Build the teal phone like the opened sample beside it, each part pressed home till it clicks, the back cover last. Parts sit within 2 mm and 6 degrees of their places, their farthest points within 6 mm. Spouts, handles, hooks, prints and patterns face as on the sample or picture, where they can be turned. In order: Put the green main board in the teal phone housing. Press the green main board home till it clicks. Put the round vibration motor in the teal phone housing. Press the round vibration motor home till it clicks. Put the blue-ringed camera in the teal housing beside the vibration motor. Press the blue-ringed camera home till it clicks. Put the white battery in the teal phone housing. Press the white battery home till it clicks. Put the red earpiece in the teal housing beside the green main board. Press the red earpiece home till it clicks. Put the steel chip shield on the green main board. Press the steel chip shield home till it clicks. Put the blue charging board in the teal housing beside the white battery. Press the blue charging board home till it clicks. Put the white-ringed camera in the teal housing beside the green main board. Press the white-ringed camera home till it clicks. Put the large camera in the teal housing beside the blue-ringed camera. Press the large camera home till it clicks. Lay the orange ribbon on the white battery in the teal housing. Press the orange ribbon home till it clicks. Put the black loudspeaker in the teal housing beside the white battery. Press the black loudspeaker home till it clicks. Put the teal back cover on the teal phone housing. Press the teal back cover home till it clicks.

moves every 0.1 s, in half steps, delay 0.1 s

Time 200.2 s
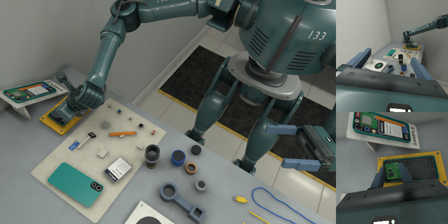C554 R427683376440574529546502589040e480625430 L575625320400507505507536593110e658681354

R490510510502512500500
R496506504500506500500
R498502502
hold
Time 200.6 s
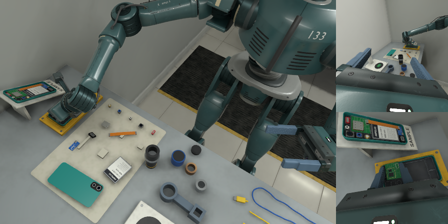C554 R424685378444574536554501584040e481626427 L575625320400507505507536593110e658681354

hold
hold
R500508498
R502516498
R502516498
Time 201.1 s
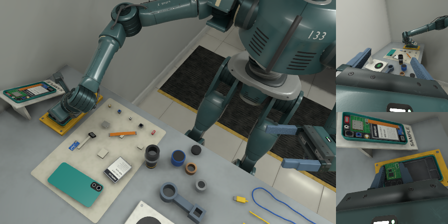C554 R424686378443575535554501584040e481626427 L576625320400507505507536593110e658681354

R500510500500500502500
R500506500
R500504500500500500504
hold
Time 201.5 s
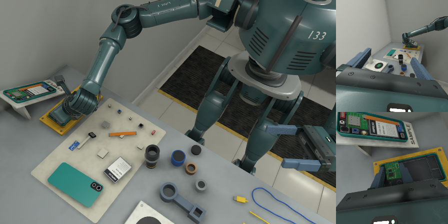C554 R424688378443574535554502584040e481627426 L575625320400507505507536593110e658681354

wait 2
R500498498
R500490498
R500484500
R500488502502500500500
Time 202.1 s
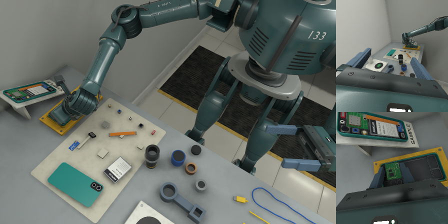C554 R424687377443574535554501584044e481627426 L575625320400507505507536593110e658681354

hold
hold
R500500500500500500470
hold
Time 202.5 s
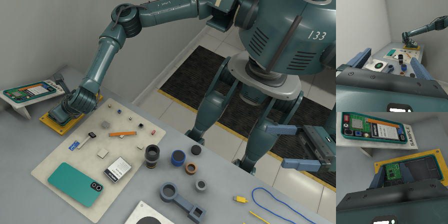C554 R424686378443574536554501584044e481626426 L575625320400507505507536593110e658681354

hold
hold
hold
hold
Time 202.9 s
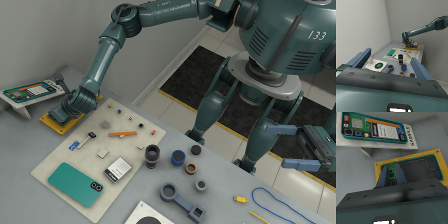C554 R425686378443574536554501584016e481626426 L575625320400507505507536593110e658681354

R500502500500500500487
R500508500
R500518500
R500522502
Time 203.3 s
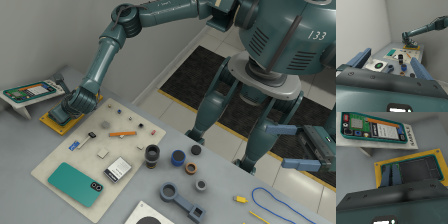C554 R424686378443574536554501584001e481627426 L576625320400507505507536593110e658681354

R502520502
R502518502
R502522502
R502524502
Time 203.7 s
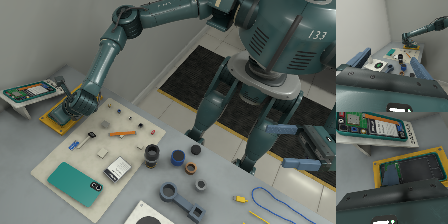C554 R424688378442573536554501584000e481628426 L576625320400506505507536593110e658681354

hold
hold
R500514502
R500502500
R500490500
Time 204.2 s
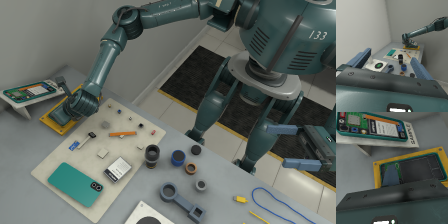C554 R424688378442573536554501584000e482628425 L576625320400506505507536593110e658681354

R502478500
R516472504498500498500
R534474510498500498521
R558482518
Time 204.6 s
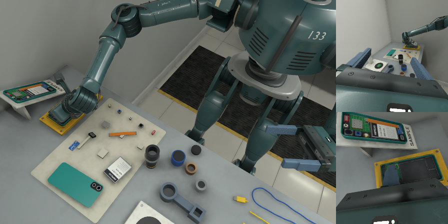C554 R426685378443574536554501584000e481626427 L576625320400507505507536593110e658681354

R576488524498500498500
R590494528498500496500
R596498532
R598504532500502496500
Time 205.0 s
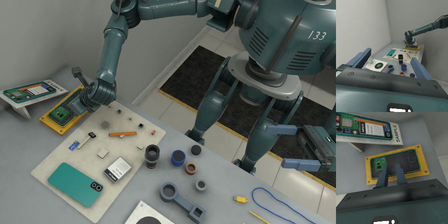C554 R440682382444575534554502584021e480625437 L576625320400507505507536593110e658681354

R594508530500502496500
R580512524498502496500
R564516520498500496500e500498514
R542516514
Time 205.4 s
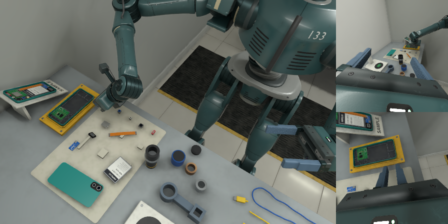C554 R459683388446577534554501584021e480625443 L576625320400507505507536593110e658681354

R524514508
R512510502
R504506500
hold
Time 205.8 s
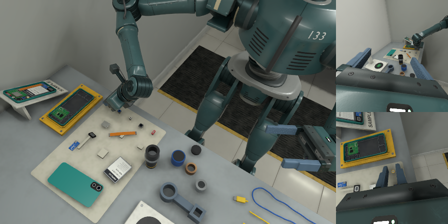C554 R465686390446578533554501584021e480625443 L575625320400507505507536593110e658681354

hold
R498510500
R498520500
R498522500
